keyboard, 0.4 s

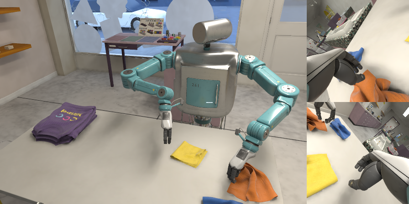R 46 686 876, 0 100 0, -9 0 -100, 40, tips 15 19 124, 21 75 125, 4 74 125. L 318 746 675, 0 100 -1, 75 1 66, 16, tips 14 -31 124, 22 -62 126, 4 -62 126. Base. Camera 1618, -2 48 88, 100 4 0

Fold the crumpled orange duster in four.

L> d5 r6 w8 i1 q14 z7 thumb 1 3 0 index 0 -4 -1 middle 1 -3 -1
